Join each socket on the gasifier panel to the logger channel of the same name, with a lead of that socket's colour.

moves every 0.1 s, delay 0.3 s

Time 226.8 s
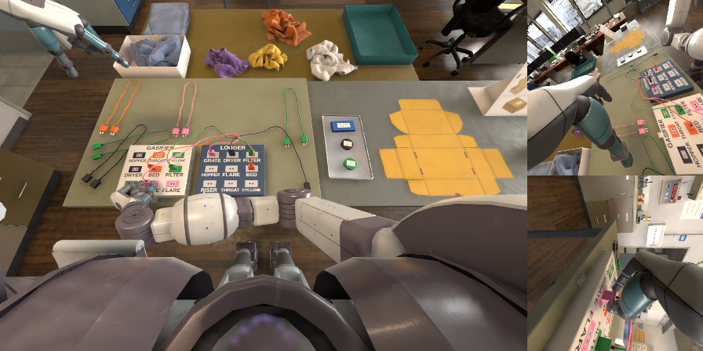C568 R392655304500560580400497503011t522537653i523580655m509555579e527641280 L385587368500600500404500473085t522514652i522371653m508446593e332537257 E500569

R500465535m500498509e493484525
R499476546t500498500i500501500m500500507e499474542
R499483551m500501506e504465555
R500487554m500500503e507461555
R500490552m500500503e508459551
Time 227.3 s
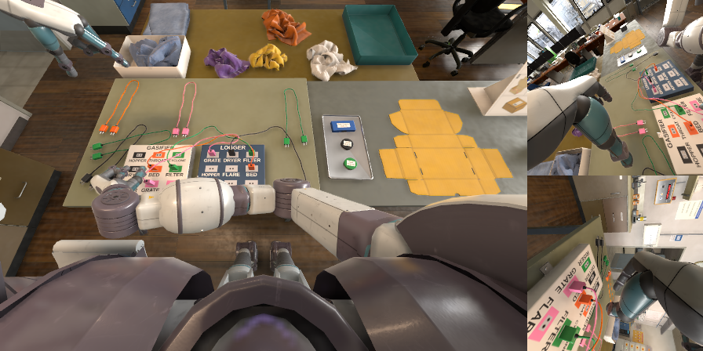C568 R392636310500560580400497502017t522532653i523585655m509554585e523636289 L385587368500600500404500473085t522514652i522371653m508446593e332537257 E500569

R499495546e509462542
R500501538e508467534
R500505525e506480520
R500506513e504493507
R500506504500500500500
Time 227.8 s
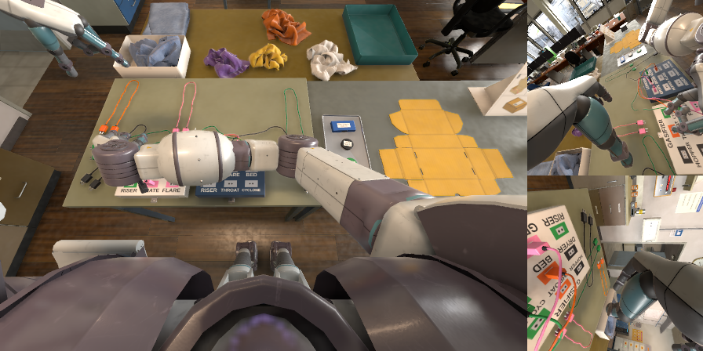C568 R391628340500560580400497503018t522531653i523585655m509554592e526616316 L385587368500600500404500473085t522514652i522371653m508446593e332537257 E500569

R500503501
R500501500
hold
hold
hold
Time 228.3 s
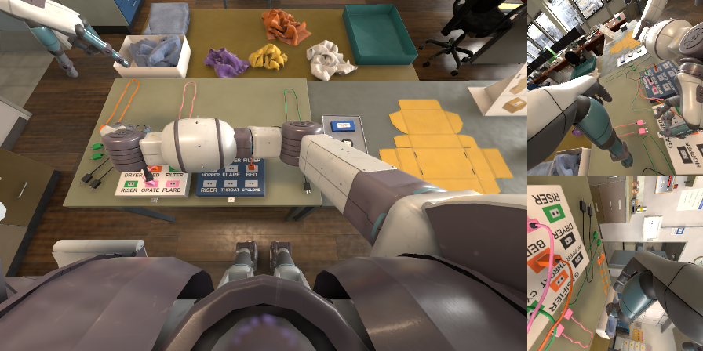C568 R391630347500560580400497503018t522531653i523585655m509554593e528611321 L385587368500600500404500473085t522514652i522371653m508446593e332537257 E500569

hold
R501501500
R503502502500500499500
R506503503499499498500
R511505505499498496500
R516508507498498495500
R520509509498498494500
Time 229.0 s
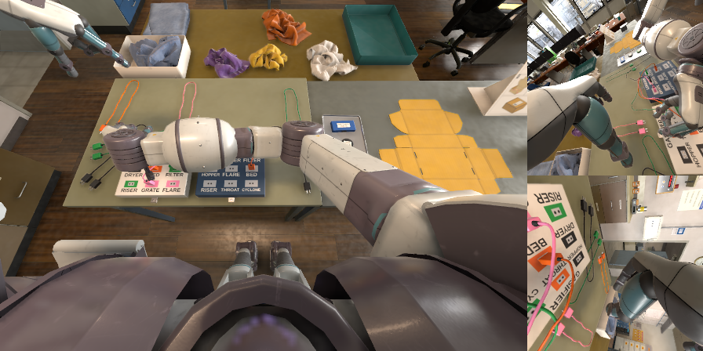C568 R391631348501560580400497503018t522531653i523585655m509554593e528611321 L385587368500600500404500473085t522514652i522371653m508446593e332537257 E500569

R524510510497497492500
R528511511497496491500
R532512513496496490500
R536512513495495490500
R540511514494495490500
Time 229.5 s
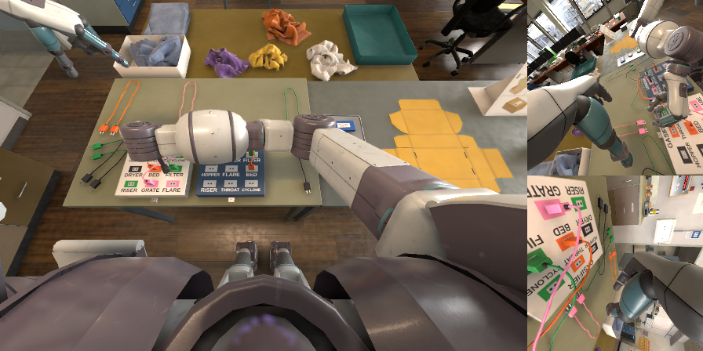C568 R402635352504563578400509497018t522531653i523585655m509554593e536608325 L385587368500600500404500473085t522514652i522371653m508446593e332537257 E500569

R544512514493496490500
R547511513492496490500
R550510513491496490500
R553506512490496490500
R555504509490496491500e543479508
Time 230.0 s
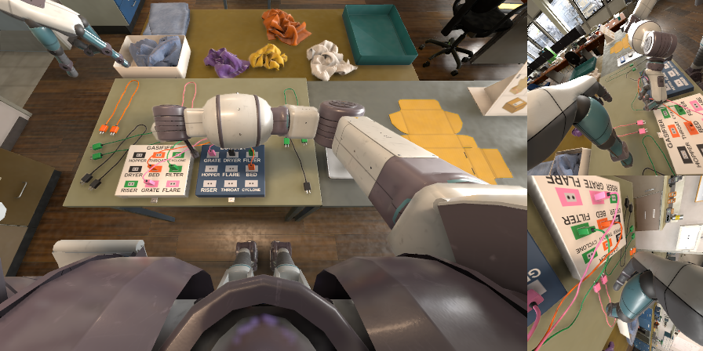C568 R424642359509569572405526487018t522531653i523585655m509554593e553602331 L385587368500600500404500473085t522514652i522371653m508446593e332537257 E500569

R556501507489495492500e545476506
R557498505488495492500e545476503
R557493503488495493500e545475500
R557493499488496495500e546476498
R557496495486498496500e546478494
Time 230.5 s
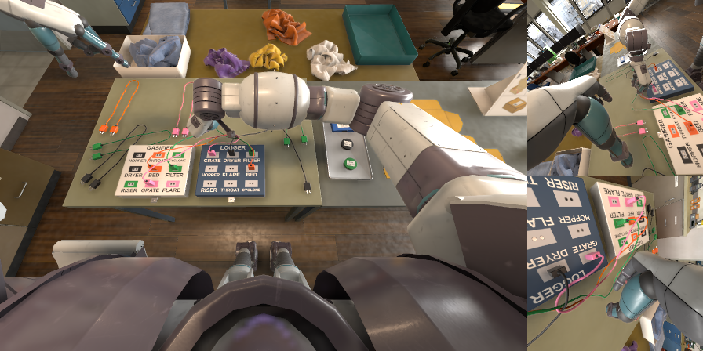C568 R453645363514578561412538472018t522531653i523585655m509554593e576592335 L385587368500600500404500473085t522514652i522371653m508446593e332537257 E500569

R558501490483501496500e544481490
R558504485482504496500e543482487
R557505480481506497500e542484484
R554504478480507498500e541485482
R552501477480508498500e539485481
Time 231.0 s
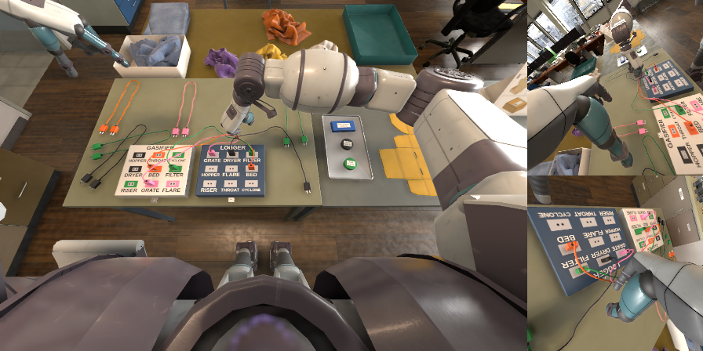C568 R481643361517589543416536459018t522531653i523585655m509554593e602580333 L385587368500600500404500473085t522514652i522371653m508446593e332537257 E500569

R549500474480509498500e537486479
R545498472481510499500e535487478
R541496473481510499500e533487478
R537495474482510500500e530488478
R533492476483510501500e527488478
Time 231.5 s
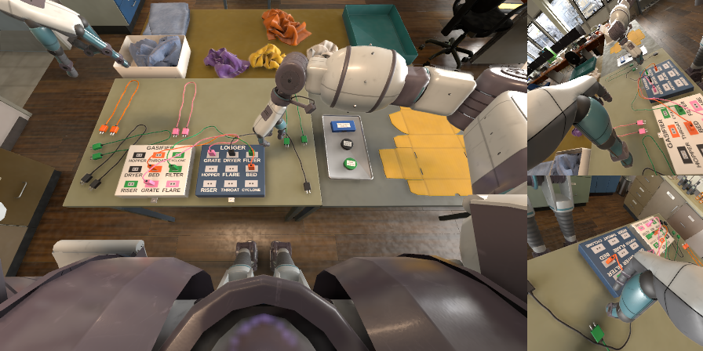C568 R513644346523597505411523460018t522531653i523585655m509554593e624572323 L385587368500600500404500473085t522514652i522371653m508446593e332537257 E500569

R530490477484509501500e524489478
R526490479485508501500e521490479
R522489481487508501500e519491481
R518490484488507501500e517492483
R515491486489506501500e514493485
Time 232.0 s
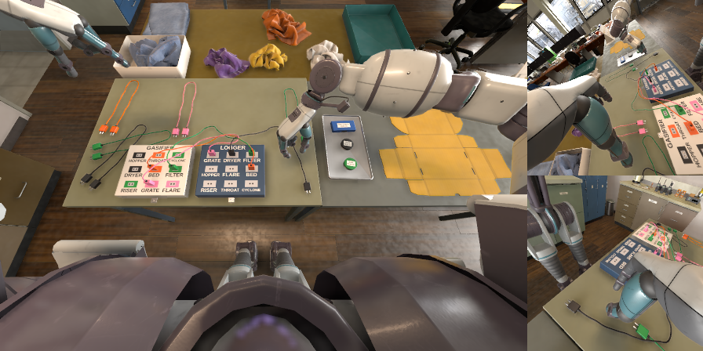C568 R530641332520595475405512470018t522531653i523585655m509554593e641565310 L385587368500600500404500473085t522514652i522371653m508446593e332537257 E500569

R513490489491506502500e512493486
R511492491493505502500e510495488
R508495493494504501500e507497491
R505495495496502500500
R503497497498501500500
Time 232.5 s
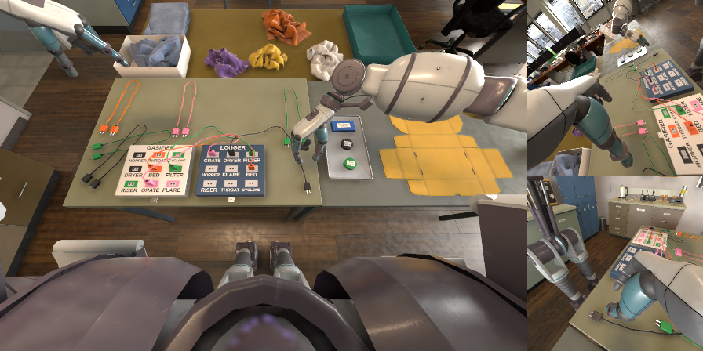C568 R539635323513588454402504480018t522531653i523585655m509554593e650561301 L385587368500600500404500473085t522514652i522371653m508446593e332537257 E500569

hold
hold
hold
hold
R500507500
R500516500
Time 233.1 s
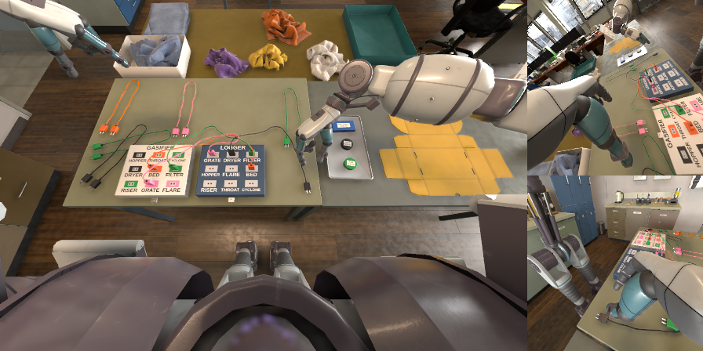C568 R542633320510585448401502484018t522531653i523585655m509554593e652560298 L385587368500600500404500473085t522514652i522371653m508446593e332537257 E500569

R500527500
R501534500
R501539500500501500500e494514503
R500540500e493514504
R500536500500500500500e492514504
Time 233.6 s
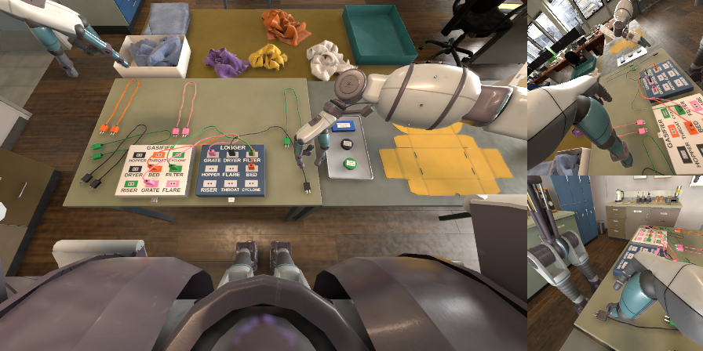C568 R542641321510585448401502484018t522531653i523585655m509554593e651563298 L385587368500600500404500473085t522514652i522371653m508446593e332537257 E500569

R500530500
R500520500
R500512499
R500506500
hold
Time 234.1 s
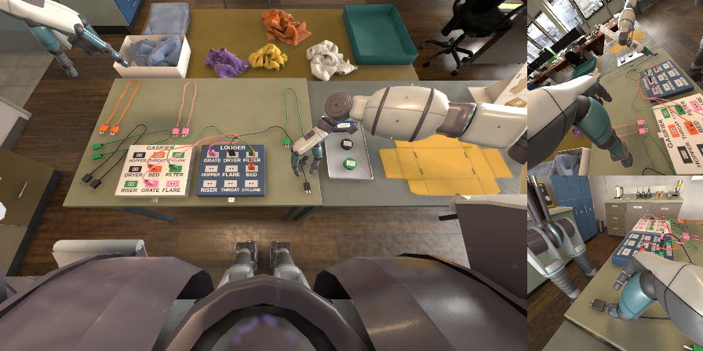C568 R542659321510584447401502485018t522531653i523585655m509554593e647571300 L385587368500600500404500473085t522514652i522371653m508446593e332537257 E500569

hold
hold
hold
R502503495498501500500
R505507490495502500500
R508512485494503499500
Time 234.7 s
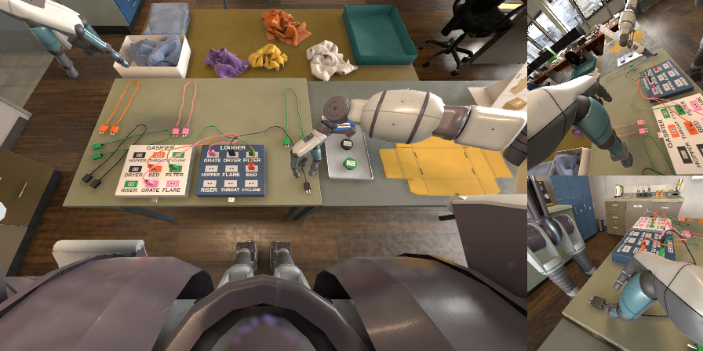C568 R542662321510585448401502485018t522531653i523585655m509554593e647573300 L385587368500600500404500473085t522514652i522371653m508446593e332537257 E500569

R508515485494503499500
R505514489494502500500
R501510495495502500500
R500506499
hold
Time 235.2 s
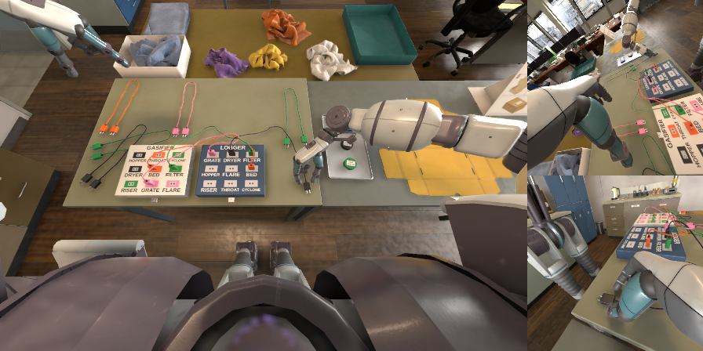C568 R545668314508579440401501489018t522531653i523585655m509554593e648575297 L385587368500600500404500473085t522514652i522371653m508446593e332537257 E500569

hold
Rt499500500i499501500
hold
Rt498500500
Ri499501500
hold
Ri499500500
Rt499504500i500496500
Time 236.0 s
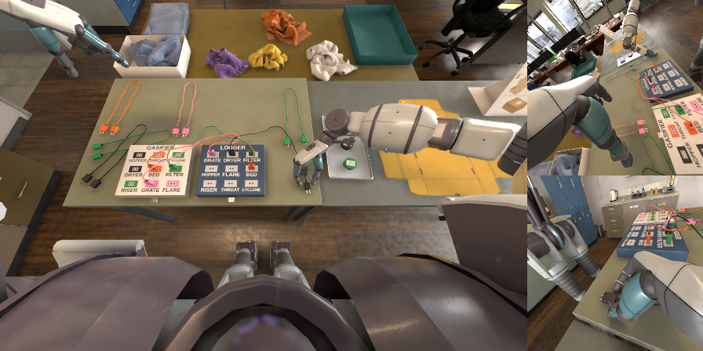C568 R545669313507577437401501490018t522531653i523585655m509554593e647577297 L385588368500600500404500473085t522514652i522371653m508446593e332537257 E500569

R500502500
Rt499504500i500495500
Rt499504500i500495500
Rt499504500i501495500
Rt499504500i501495500
Rt499505500i501495500
Rt499503499i500497499
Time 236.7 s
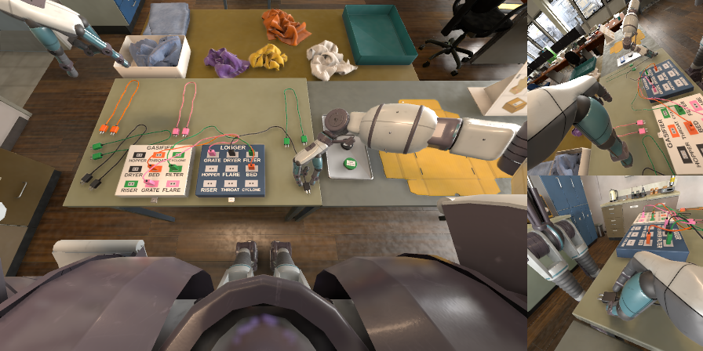C568 R545669314507577437400501490012t523534653i523580655m509554593e647577297 L385587368500600500404500473085t522514652i522371653m508446593e332537257 E500569

Rt499508497i501492497m500500497
Rt500514496i502487496m500499496
Rt500516496i502486496m500499496
Rm500500496
Rm500500496
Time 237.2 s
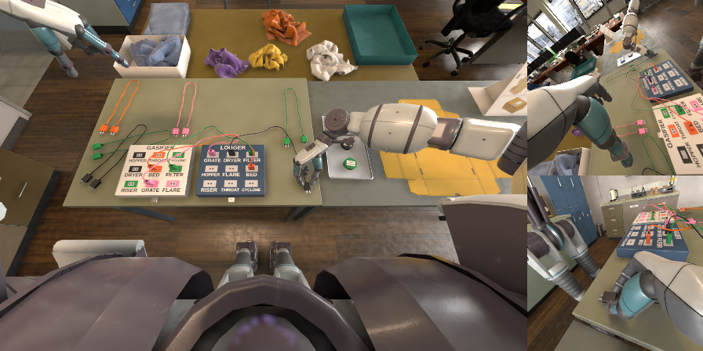C568 R545670313507577437401502490009t523536653i524577654m509554591e647577297 L385588368500600500404500473085t522514652i522371653m508446593e332537257 E500569

Rm500500496
Rm500500496
hold
Rm500500496
hold
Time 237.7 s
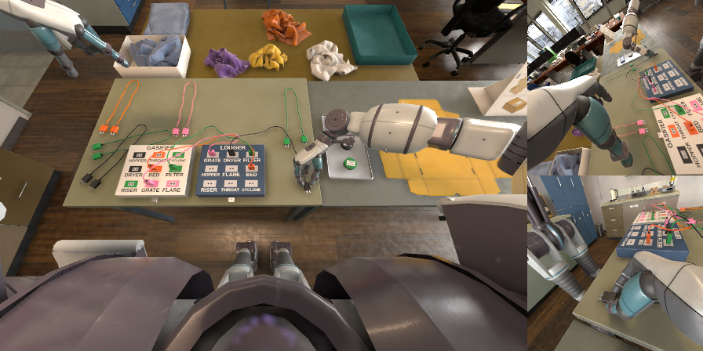C568 R545670313507577437401502490008t523536653i524576655m509553585e647577297 L385587368500600500404500473085t522514652i522371653m508446593e332537257 E500569

R500496500501500500500
R500487500503500501500m500502498
R500473501506500501500t501513497i502488497
R500459502508501501500t500508498i501493498
R500450503509501501500t501506498i501494498e518472487
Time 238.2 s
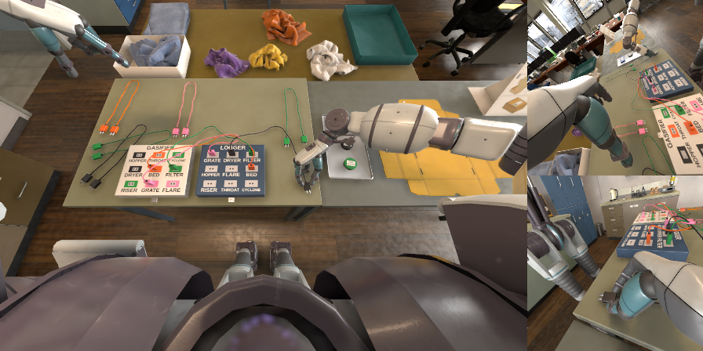C568 R545668313507578438401502490008t522537653i524577655m509554580e647577297 L385587368500600500404500473085t522514652i522371653m508446593e332537257 E500569

R499447504508501501500t501507498i501493498e516471489
R494450510508501502500t501509498i501491498e510476494
R487458520508501502500t501510498i501490498e502484505
R480469529508501501500t501512497i501488496e493491516
R474481535508501501500t501513497i502487496e485498525
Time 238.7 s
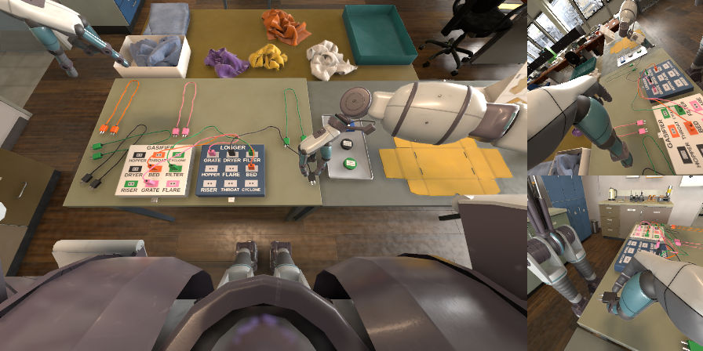C568 R544644316505587451400501492010t522536653i524577655m509556579e655565291 L385587368500600500404500473085t522514652i522371653m508446593e332537257 E500569

R471488539508501501500t502515496i503486495e481500528
R471493538508501501500i502486496e479503529
R471494539509501501500e479502527
R471495538509501501500e478501527
R470494538510501501500e478500526
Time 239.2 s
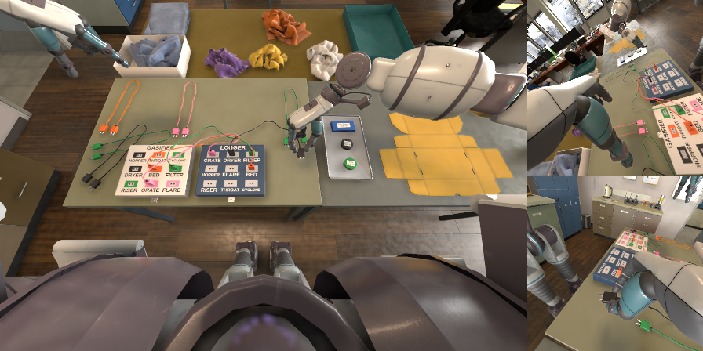C568 R532632334502594465400500493009t522537653i524576655m509556579e651560300 L385588368500600500404500473085t522514652i522371653m508446593e332537257 E500569

R469495537510501501500e477501525
R466494535510501501500e476500525
R462494530510501501500e474499525
R458497522509501501500e472500525
R454497515509501501500e471500524
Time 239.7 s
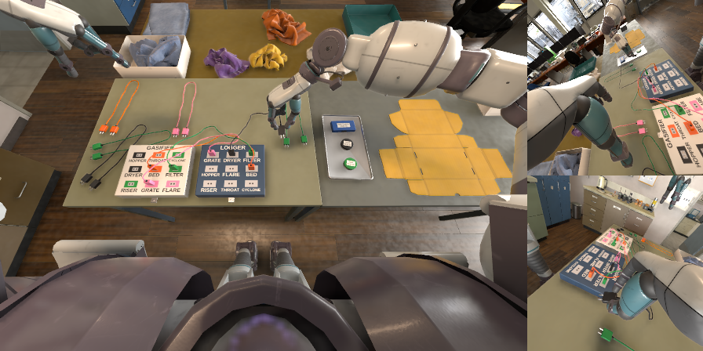C568 R515628355500598481400499495009t522537653i524577655m509556579e639560314 L385587368500600500404500473085t522514652i522371653m508446593e332537257 E500569

R452498506510501501500e471500522
R450499497510501501500e471500520
R449500489510501501500e471500519
R450500484510501501500e470501518
R451501481510501502500e469504518
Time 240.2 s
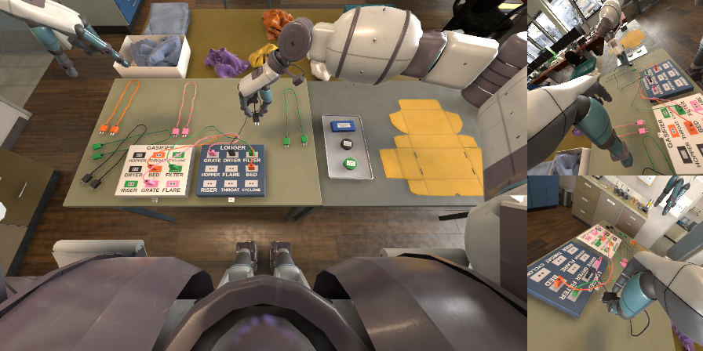C568 R493626364499600495400499496009t522537653i524577655m509556579e623560328 L385587368500600500404500473085t522514652i522371653m508446593e332537257 E500569

R451501480510501502500e466507517
R460501483508501501500e470508513
R479499491
Rt503513497i502488497
Rt503511497i502490497
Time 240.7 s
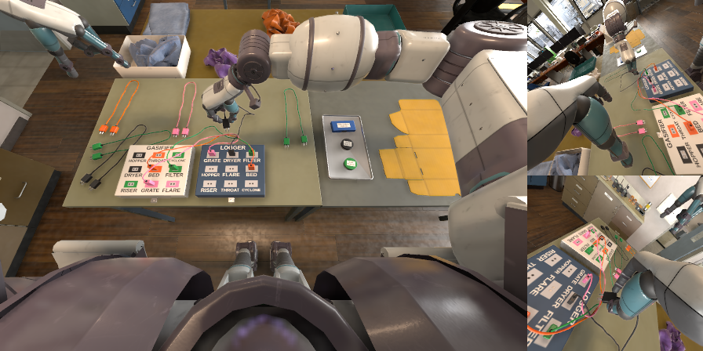C568 R464626356498599514400498498009t522537653i524577655m509556579e605561338 L385587368500600500404500473085t522514652i522371653m508446593e332537257 E500569

Rt502506498i501494498
Rt501506499
hold
R499501500t500507499
hold
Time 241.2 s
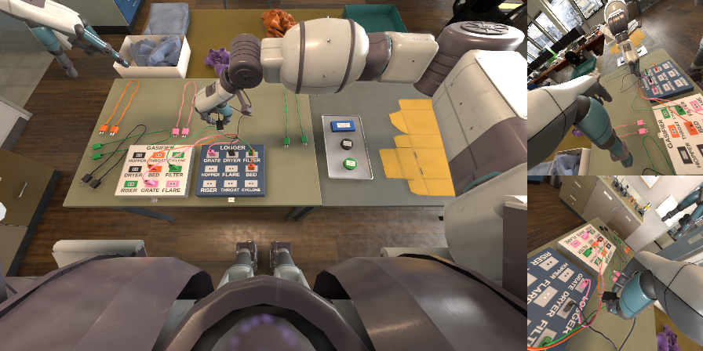C568 R461626355497599516400497499010t524536653i524577655m509556579e600562340 L385587368500600500404500473085t522514652i522371653m508446593e332537257 E500569

hold
hold
R479500492504500500500
R458501484508500501500
R448501480509501501500t501509498i501493498
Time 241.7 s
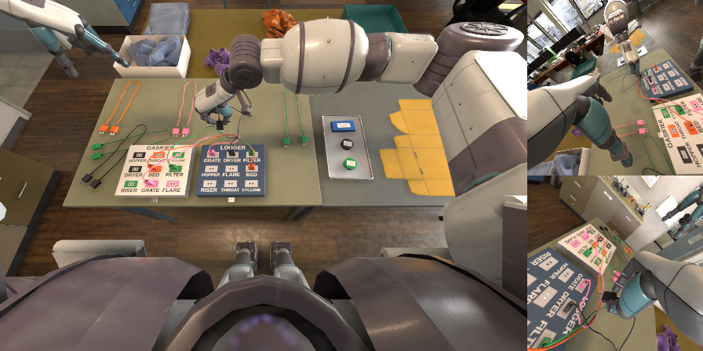C568 R461626355497599516400497499010t523536653i524577655m509556579e601562340 L385587368500600500404500473085t522514652i522371653m508446593e332537257 E500569

R448500480509501500500t501510498i501491498
R449500480510501500500t501512497i502490497e448512509
R451500480510501501500t501513497i502488497e447512506
R451501480510501501500t501514496i502486496e446514503
R450502479509500501500t501515496e445514500
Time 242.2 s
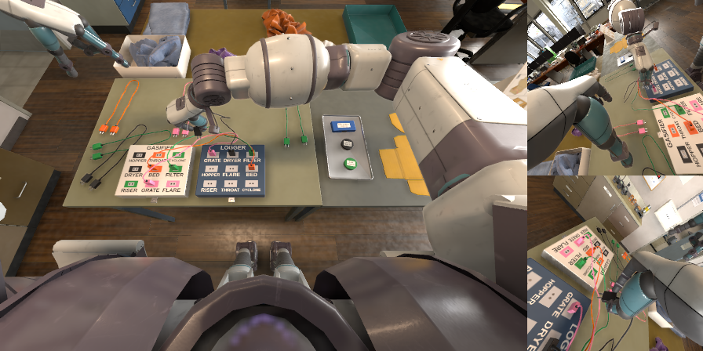C568 R439626347497596529400497499009t523537653i523577655m509556579e583569344 L385587368500600500404500473085t522514652i522371653m508446593e333537257 E500569

R449501480510500501500e444512498
R449501480510501501500e443514494
R449502479510501501500e445533484
R449501479510500501500e446546473
R450502479509501501500e447539472
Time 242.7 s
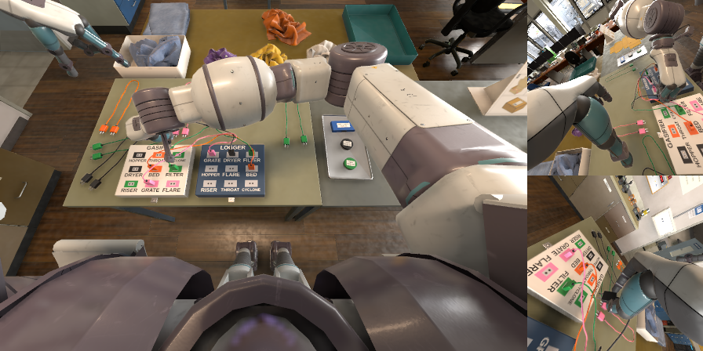C568 R415627338497590543400497500009t523537653i523577655m509556579e553575345 L385587368500600500404500473085t522514652i522371653m508446593e332537257 E500569

R450501479510501501500e447532470
R449503480510500501500e449533464
R451508480510500501500e453533461
R462521484510501501500e466540456
R476536487510501501500e482550450
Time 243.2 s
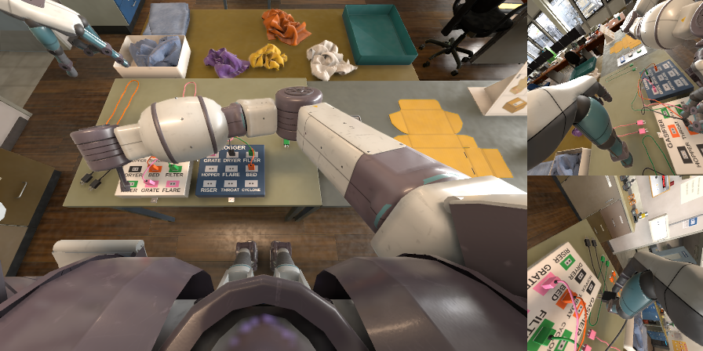C568 R385628326497581558400496502009t523537653i523577655m509556579e523593332 L385587368500600500404500473085t522514652i522371653m508446593e332537257 E500569

R489541491510500501500e496551451
R497537493510500501500e503543457
R500528495508500501500e505531468
R500517496506500501500e504519479
R500509498504500501500t500512496i502488496
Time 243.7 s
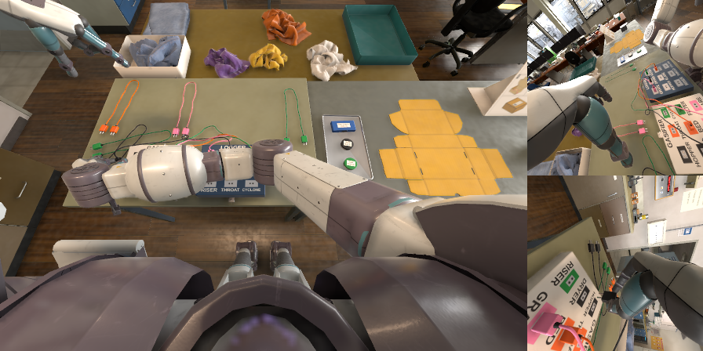C568 R371641321498572570400495502009t523537653i523577655m509556579e508615308 L385587368500600500404500473085t522514652i522371653m508446593e333537257 E500569

R500505499502500500500t500507498i501492498
R500502500t500506498i501494498
hold
hold
hold
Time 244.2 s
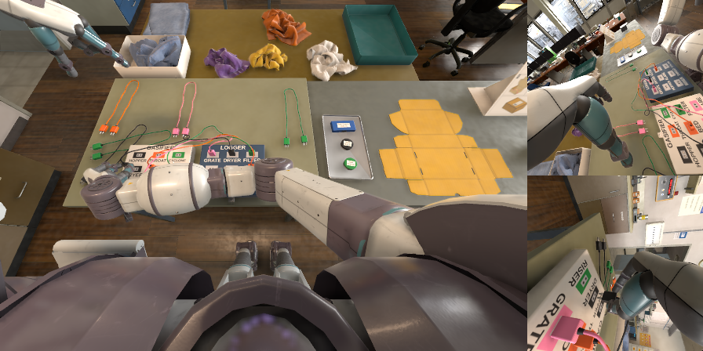C568 R371649319498565576400494503009t523536653i524577655m509556579e509624298 L385587368500600500404500473085t522514652i522371653m508446593e332537257 E500569

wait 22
R500501500501500500500t500507499i501493499
R500503501502500499500e500502496
R500505501503500498500e499504494
R500505500504499498500i501493498e499505493
R500506500t500508498e500507491
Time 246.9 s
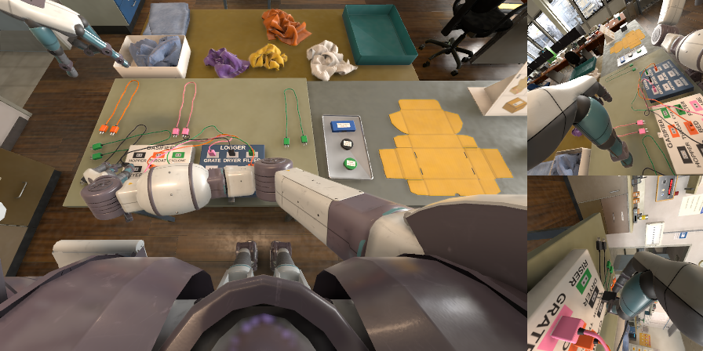C568 R371650319498564577400494502010t523536653i524577655m509556579e509624298 L385587368500600500404500473085t522514652i522371653m508446593e332537257 E500569

R500504501e500507490
R500504500e500505493
R500503500
hold
R500501500
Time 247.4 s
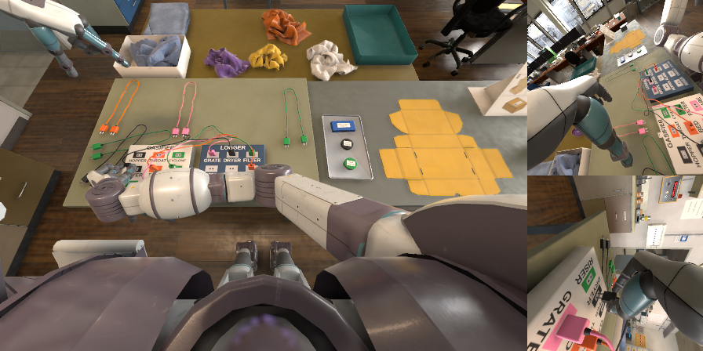C568 R371652320499561579400497501010t523536653i524577655m509556579e509627294 L385587368500600500404500473085t522514652i522371653m508446593e332537257 E500569

hold
hold
hold
hold
R500501500500501500500
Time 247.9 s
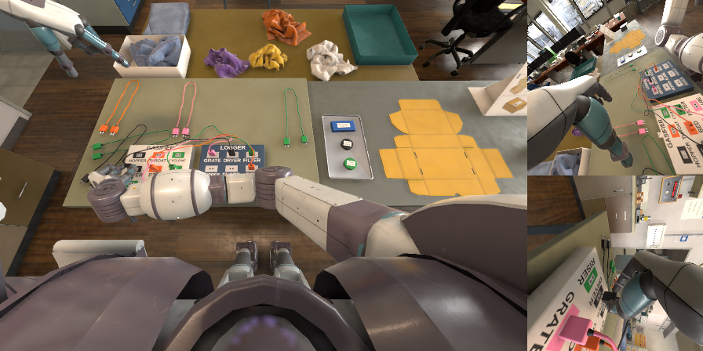C568 R371653320499561579400497501009t523537653i523577655m509556579e509628293 L385587368500600500404500473085t522514652i522371653m508446593e332537257 E500569

R500502501
R500503500
R501504501500500501500i501491498
R501506501500501502500t501510497i502490497
R501507501t502511497i502488496
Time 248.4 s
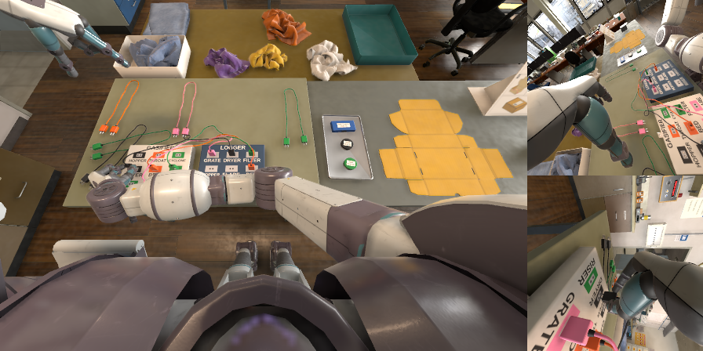C568 R371654320500561579400496502009t522537653i523577655m509556579e509628293 L385587368500600500404500473085t522514652i522371653m508446593e332537257 E500569

R501507501500501501500t503513497i502486496
R501507502500501501500t504515496i502485496
R501507502500501501500t504517495i503484495
R501506502500501501500
hold
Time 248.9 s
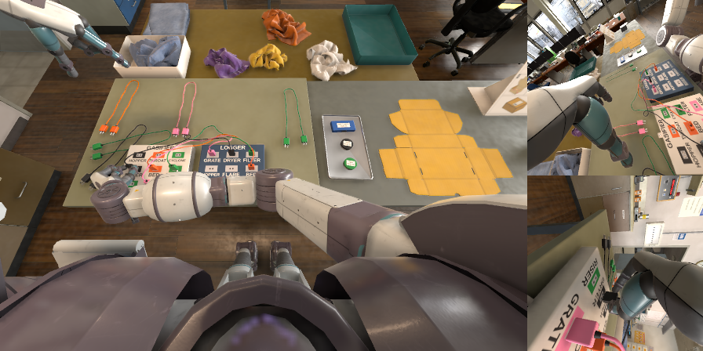C568 R371655320499561580400494503009t521537653i524577654m509556579e510629292 L385587368500600500404500473085t522514652i522371653m508446593e332537257 E500569

R501506503
hold
hold
R501504502t506513497i502486496
R500502501t502506499i500494498
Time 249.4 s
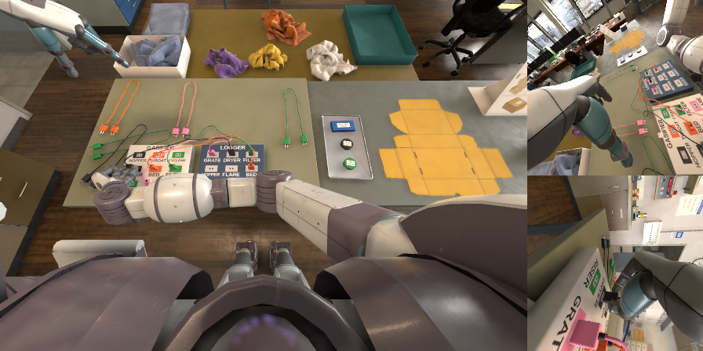C568 R371656320499560580400492504008t520538652i524577655m509556579e510630291 L385587368500600500404500473085t522514652i522371653m508446593e332537257 E500569

R500501501500500500500t499500500i500501500
R500499501t499500500
R500492502499498498500t500499500
R499486504497496495500i500501500
R499485506497496495500t501498500i500502500
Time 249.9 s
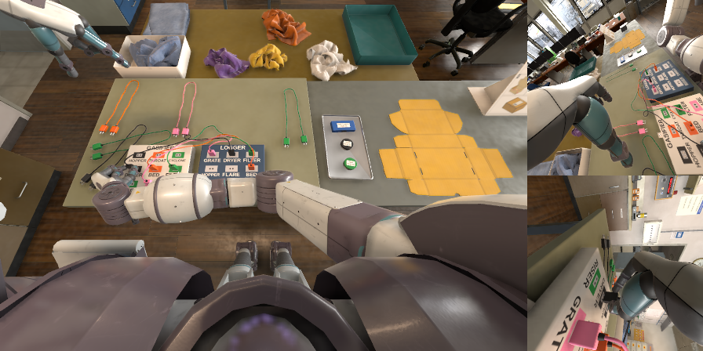C568 R371656320499560580400492504010t519537653i523578655m509556579e510630291 L385587368500600500404500473085t522514652i522371653m508446593e332537257 E500569

R500488504497496495500t501498500i500503500m500500501
R500493502i499503500m500499507
Rt501499500
Rm500500507
Rm500500507
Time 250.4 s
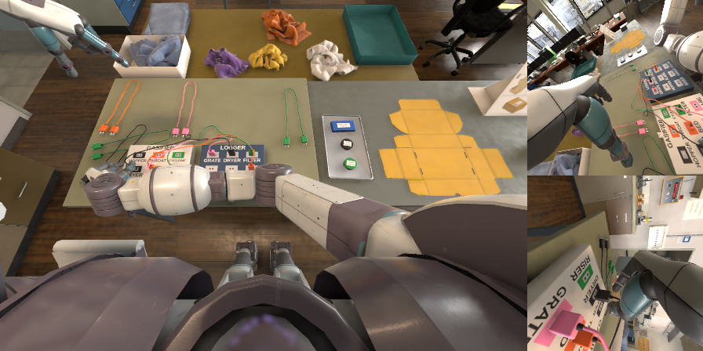C568 R371650321498563577400499499013t520534653i524581655m509556579e509626296 L385587368500600500404500473085t522514652i522371653m508446593e332537257 E500569

Ri500499500m499500507
Rt501503500i501496500
R500501501499500500500t501504500i501494500
Ri500494500m500500501
Rt500503501i500495500
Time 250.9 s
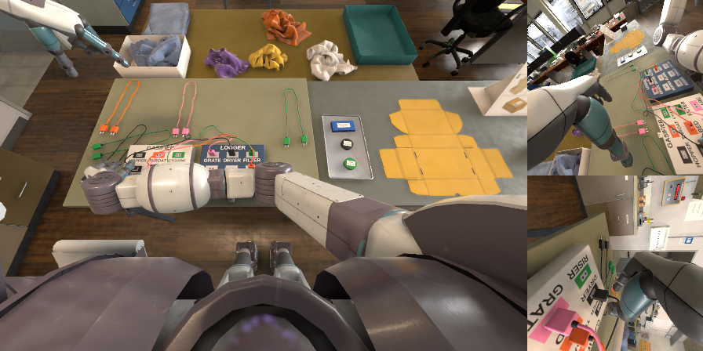C568 R371649322498564577400500498014t521534653i523583655m509554591e509626296 L385587368500600500404500473085t522514652i522371653m508446593e332537257 E500569

Rt500503501i500495500
Rt500504500i501494500
R500501500t500506500i501494500
Rt500506500i501494500
R500503500t500505500i501494500
